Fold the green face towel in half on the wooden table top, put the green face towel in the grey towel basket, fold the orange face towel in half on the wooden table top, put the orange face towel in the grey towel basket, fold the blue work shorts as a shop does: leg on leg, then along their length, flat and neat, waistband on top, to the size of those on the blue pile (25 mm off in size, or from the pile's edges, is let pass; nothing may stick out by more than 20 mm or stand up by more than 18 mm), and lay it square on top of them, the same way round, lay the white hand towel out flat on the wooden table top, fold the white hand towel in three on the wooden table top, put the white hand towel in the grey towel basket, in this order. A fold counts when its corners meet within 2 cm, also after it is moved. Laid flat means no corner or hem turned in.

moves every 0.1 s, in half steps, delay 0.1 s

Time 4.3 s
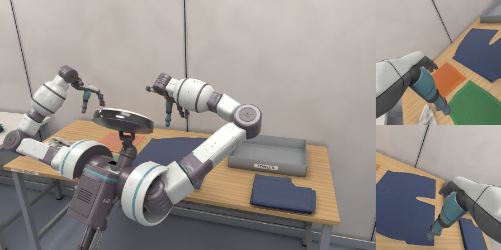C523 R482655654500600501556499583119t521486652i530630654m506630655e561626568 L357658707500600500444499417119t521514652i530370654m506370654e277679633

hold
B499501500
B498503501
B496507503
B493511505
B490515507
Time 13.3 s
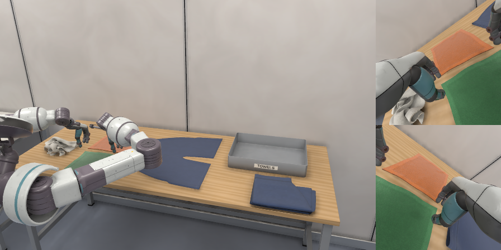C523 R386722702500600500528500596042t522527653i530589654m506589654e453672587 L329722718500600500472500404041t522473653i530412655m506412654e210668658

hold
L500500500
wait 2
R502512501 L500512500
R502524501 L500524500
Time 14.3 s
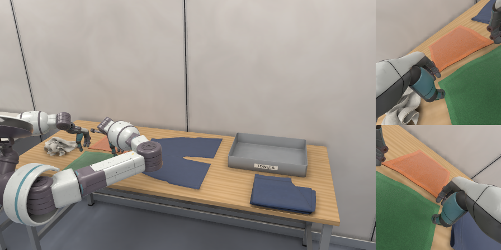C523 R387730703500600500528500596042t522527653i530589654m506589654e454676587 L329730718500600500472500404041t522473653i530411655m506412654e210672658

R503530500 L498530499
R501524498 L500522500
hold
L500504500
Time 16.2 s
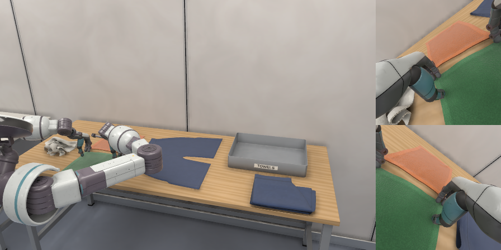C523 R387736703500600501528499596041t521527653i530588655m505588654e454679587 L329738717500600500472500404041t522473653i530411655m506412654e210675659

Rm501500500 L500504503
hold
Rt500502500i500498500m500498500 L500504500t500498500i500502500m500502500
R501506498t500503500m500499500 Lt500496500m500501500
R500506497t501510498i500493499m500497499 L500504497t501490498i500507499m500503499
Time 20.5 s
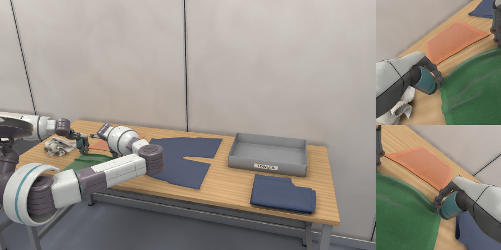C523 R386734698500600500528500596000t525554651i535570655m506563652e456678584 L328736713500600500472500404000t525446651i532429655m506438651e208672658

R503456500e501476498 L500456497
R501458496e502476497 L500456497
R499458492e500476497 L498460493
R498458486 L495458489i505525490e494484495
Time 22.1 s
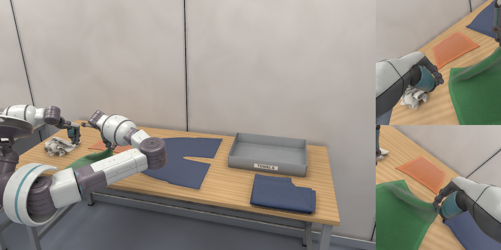C523 R382710682500600501528499596000t525554651i535570655m506563652e460666577 L323712698500600501472501404000t520433647i533439653m505439652e201661653

Lt499514504i500496502m500496503
Li500496502
Lt498514503i501496502m499495503
R500502503t500522490i494480491m500495498 L500500503t498514503i502495502
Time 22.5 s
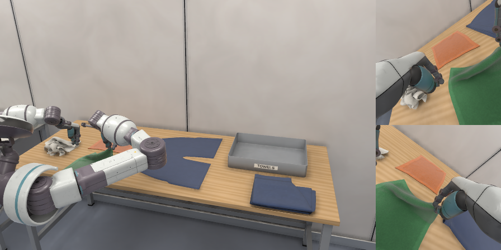C523 R382711683500600500528500596000t525554651i535570655m506563652e459666577 L323712699500600500472500404000t520435647i533439654m505439652e201661653

R505504511t499518493i494482493m500496499 L503502510t497516504i502492503m498493504
R507508520t499515494i495484494m500497499 L505502516t496520504i503488504m498489505
R507512528t501513495m501498499 L506504522501500498500t496522504i503487504m498486505
R508516530t500512495i498485494 L507504525i503486503m498487504
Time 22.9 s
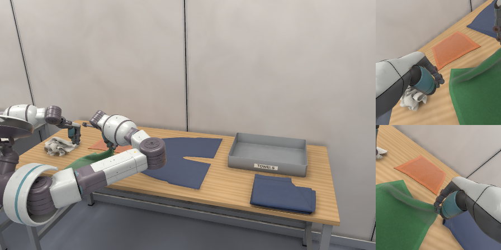C523 R383712685500600500528500596000t523554651i531570655m505563652e459667578 L324712701500600500472500404000t520439646i534437655m504438653e202661653

R508516530t500512496i499486495m501499500 L507506525i501491502m500494501
R509518529t500511496i499486495 L508506523503500500500t501505501i498496500m501497499
R508520526 L509508521t502502501i498495499
R508520526t500510496e493504510 L509510519t503503502i498496499m501496499e509512509
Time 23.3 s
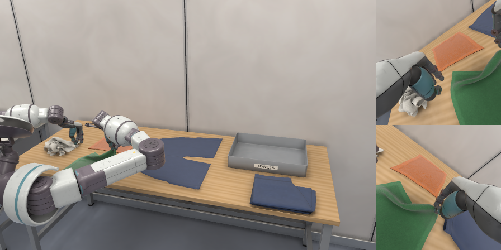C523 R385715691500600500528500596000t523554652i531570656m506563653e457669581 L325713706501600502472502404013t517459650i535426658m504426656e204661654

R507518525i498487495 L507510518i498497499m501498500
R506520522 L503510517t502503502i498497499m501496500
R506524519 L504510515i498498499
R506524519 L505512514t501503501i498497499m501496500
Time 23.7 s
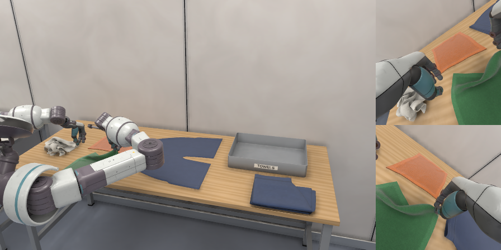C523 R386720696500600500528500596000t523553652i530570655m506563653e456671583 L327715710501600502472502404019t519462652i532422656m505423655e206663656

R506526519 L507514515
R505528516 L505516514t501503500i499497499m501497499
R505528516 L506518512t501501500
R504530515 L505520511t501502500i499497499m500498499
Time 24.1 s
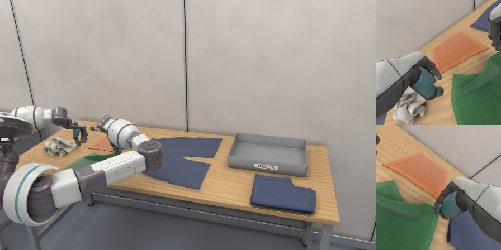C523 R387725700500600500528500596000t523553652i530570655m506563653e455674585 L328719713501600502472502404026t520465653i530419655m506419655e207664656

R502532514e495510506 L505522511i500499500m500499500
R503532512e496508505 L504522508t501504500i500496500m500496500
R505526511 L504520505i500497500m500497500
R502524507 L502516504t500504500i500496500m500496500
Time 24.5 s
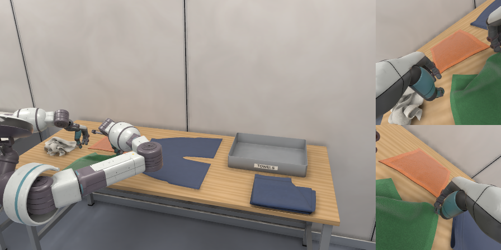C523 R388731703500600500528500596000t523553652i530570655m506563653e454676587 L329723715501600502472502404031t521468653i530416655m506416654e209665657

R502518504 L502512504t500506500i500494500m500494500
R502512501 Lt500509500i500492500m500491500
R500504500 Lt500510500i500491500m500491500
L500500500
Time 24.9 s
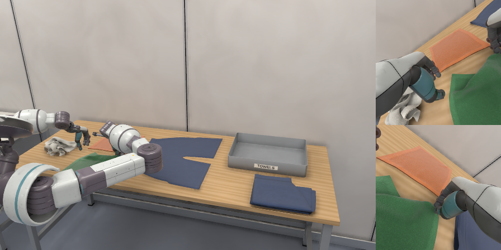C523 R388735704500600500528500596000t523553652i530570655m506563653e454678587 L329725715501600502472502404046t521475653i530409655m506408654e209666658

hold
Lt500500501i500501500m500501500
L503500500500504500500i499500500m500500501e496506499
L508500499501510498500e496508499
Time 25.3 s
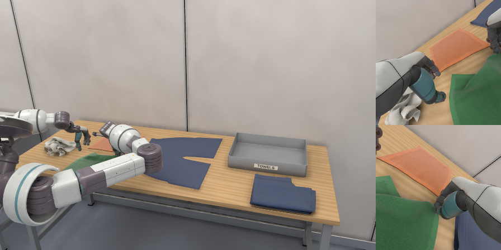C523 R388735704500600500528500596000t523553652i530570655m506563653e454678587 L329725715501600502472502404055t521480653i530405655m506405654e209666658

L515502496503516500500i500501500m500501500
L521504495502522501500t500499500i501500500
L522506494500526500500t500498499i500501500
L521508495500528500500t501494499i500503500m500502500e497514500
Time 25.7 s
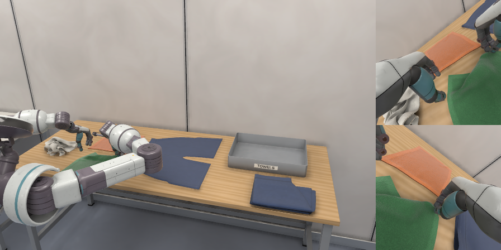C523 R388734704500600500528500596000t523553652i530570655m506563653e454678587 L333726714501600503459503409053t521479654i530405655m506406655e209667658

L520510497501528498500t500498500i500502500
L518512499501528498500t500498500m500501500
L515512496500526497500t500495499i500504499m500503499
L512514497498526499500t500499500i500501500m500501500
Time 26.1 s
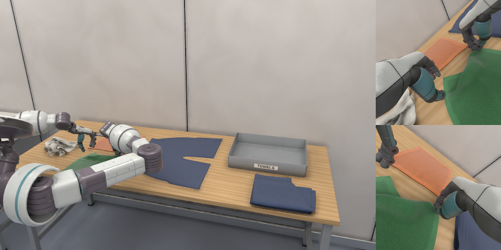C523 R388734704500600500528500596000t523553652i530570655m506563653e454678587 L337728714502600503442503419048t521475653i530407655m506407655e209670658

L511516498500526500500t500496500i500503500m500502500
L510518500501528498500t500501501i500500501
L507520498501522498500t500498500i500501500
L504522498500512500500t500502500m500501500e502516501
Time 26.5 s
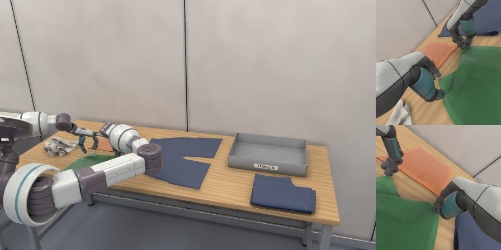C523 R388735704500600500528500596000t523553652i530570655m506563653e454678587 L339731713502600503427504431043t522473653i530410655m506409654e209671658

L504524498e502516501
L504526501e502516501
L502522501
L502516501
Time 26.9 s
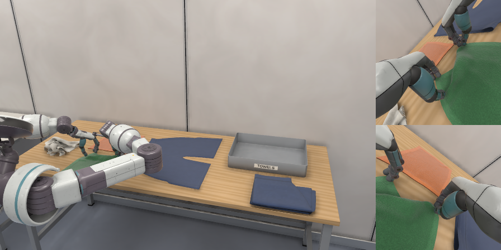C523 R388735704500600500528500596000t523553652i530570655m506563653e454678587 L340736713502600503425503434044t521474653i530410654m506410654e209674658

L501510498
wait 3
L500506500
hold
L500506500497500500500
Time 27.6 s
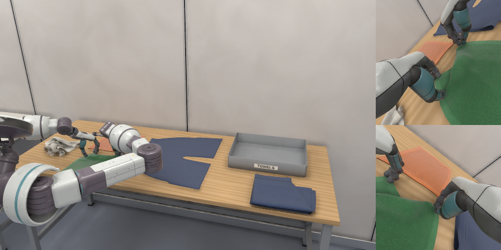C523 R388734704500600500528500596000t523553652i530570655m506563653e454678587 L340738713502600503425503434044t521474653i530410654m506410654e210675658

Lt501500501
L500506500500500500500
hold
hold
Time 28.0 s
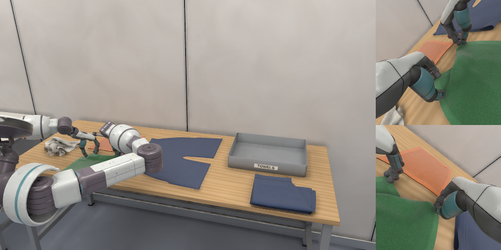C523 R388734704500600500528500596000t523553652i530570655m506563653e454678587 L340738713502600502425502434043t521474654i530410654m506410654e210675659

Lt501498500i500501500m500501500
Lt501497499
Lt501492499i500504500m500502500
Lt501488498i500506499m500503499
Lt501488498i500506499m500503499
Lt501490498i500506499m500504499
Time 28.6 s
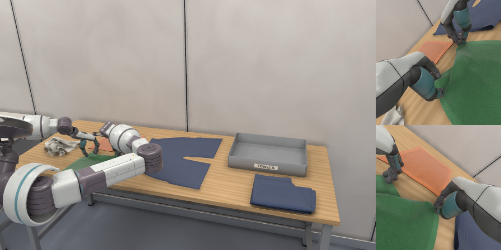C523 R388734704500600500528500596000t523553652i530570655m506563653e454678587 L340738713502600502425502434035t522468653i530413654m506412654e210675658

hold
Lt500495499i500504499m500503500
Lm500503500
Lt500497500i500502500
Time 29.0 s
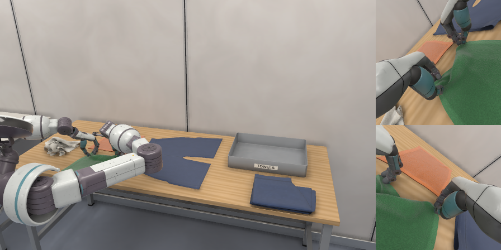C523 R388734704500600500528500596000t523553652i530570655m506563653e454678587 L340738713502600502425503434020t522459651i530420653m506416653e210675658

Lt500497500i500502500m500502500
Li500502500m500502500
Lt500497500i500503500m500502500
Lt500497500i500503500m500502500
Lm500502500
Lt500497499i500503500m500503500
Lt500497499
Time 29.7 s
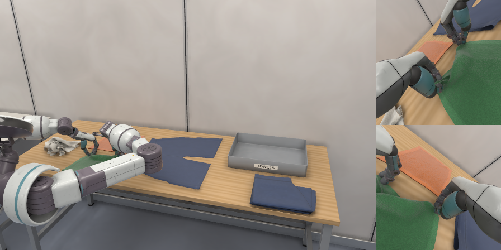C523 R388734704500600500528500596000t523553652i530570655m506563653e454678587 L340738713502600502425503434011t522454651i530424653m506421653e210675658

Lt500497499i500503499m500502500
Lm500502500
Lt500498500
Lt500498500
L500504500i500502500m500501500
Lt500497500m500501500
Li500503500
Lm500502500
Lt500497499i500504499
L500506500t500496499m500502500
Li500504499m500502500
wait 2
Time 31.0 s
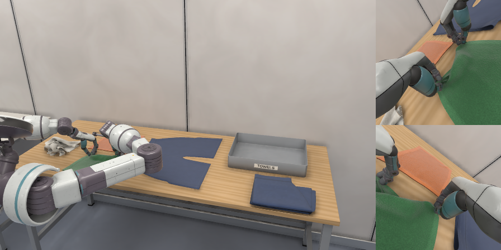C523 R388734704500600500528500596000t523553652i530570655m506563653e454678587 L340738713502600502425503434004t522451651i530427653m506426653e210675658

Lt500496499i500504499
hold
Li500505499
Lm500502500
Lt500495499
hold
R502498501 L499500502500498500500m500502499
R500490503 L498492503500494500500t500494498i500506498
R499480502 L495478504499488502500
R499468502 L492460504499482502500
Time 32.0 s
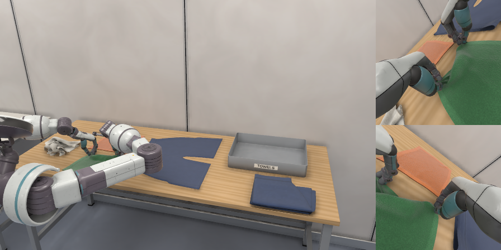C523 R388734704500600500528500596000t523553652i530570655m506563653e454678587 L340738713502600502427503432002t522450652i530427654m506428653e210674658

R499460502e499478502 L490450507499478502500e503478500
R499456502e499474502 L487450508500478500500e501480498
R499454502e499476502 L486454509500480500500e500480497
R500454503e499478502 L486452509499480502500i499505499e504476498
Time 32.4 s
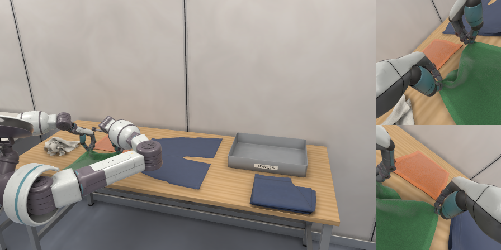C523 R388726704500600500528500596000t523553652i530570655m506563653e453674587 L337729714501600501437502422002t522450651i530428654m506428653e210670658

R502448504e496474502 L486454509499480502500
R500448503 L486454512499480502500
R500446503 L486454512499480502500i500505498m500502500
R500450503 L489458512499480502500
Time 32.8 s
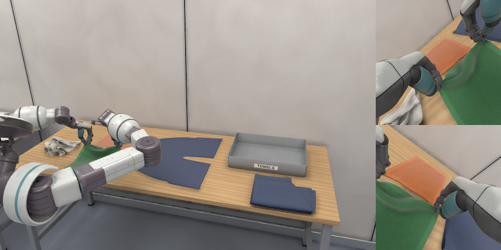C523 R388715705500600500528500596000t523553652i530570655m506563653e453669588 L334719717501600501449501414002t521450651i529428654m506428653e210665658

R499448504 L491454513500480500500e507480500
R499448504 L495454511500482500500e509484501
R501448506e493470502 L496454509499488502500
R502448504 L499454509499492502500e512478501
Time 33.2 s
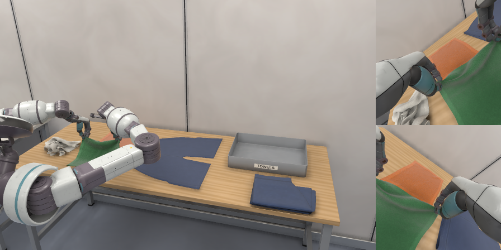C523 R388705705500600500528500596000t523553652i530570655m506563653e452665588 L332710719501600500462501408001t521450651i530428654m506429654e211660658

R502446504 L499450512
R502456504e492482507 L500458510500496500500
R503448510e490470503 L502450514502496501500
R502452507 L500456510
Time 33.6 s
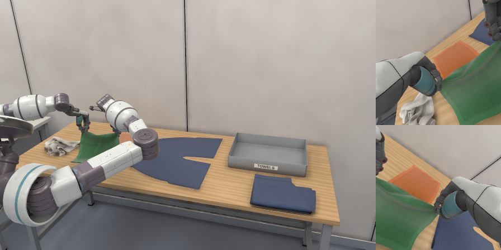C523 R388696706500600500528500596000t523553652i530570655m506563653e450660589 L332701721500600500465500406001t521450651i530428653m506429654e213656658

R502446507 L502446511500496500500e511474498
R502456504e490480507 L500460510500496500500e510498503
R502452511 L501456516500496500500e514482501
R503446512 L502450514500496500500e514472498
